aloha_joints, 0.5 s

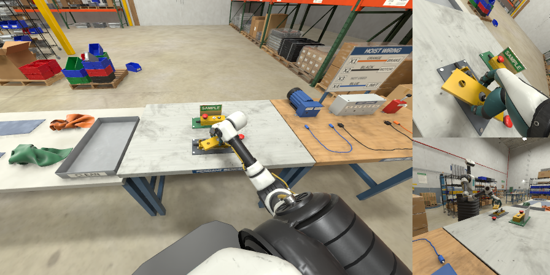R joints 13 30 108 27 -82 10, 495 -363 91, 0 1 -100, 100 -2 0, 51, tips 15 13 125, 24 79 125, 6 79 125, -10 42 56, -22 41 51. Torso joints 423. Base. Head -30 45. Camera 64 -46 648, 61 -35 -71, -50 -87 0
[0.230, 0.517, 1.881, 0.470, -1.426, 0.171, 0.53, 0.015, 0.013, 0.125, 0.024, 0.079, 0.125, 0.006, 0.079, 0.125, -0.010, 0.042, 0.056, -0.022, 0.041, 0.051, 0.423, 0.000, 0.000, 0.000, -0.524, 0.786]

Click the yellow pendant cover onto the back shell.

[0.361, 0.282, 1.680, 0.013, -1.445, 0.429, 0.38, 0.019, 0.057, 0.110, 0.022, 0.055, 0.120, 0.005, 0.056, 0.118, -0.010, 0.042, 0.057, -0.021, 0.041, 0.052, 0.423, 0.000, 0.000, 0.000, -0.521, 0.786]
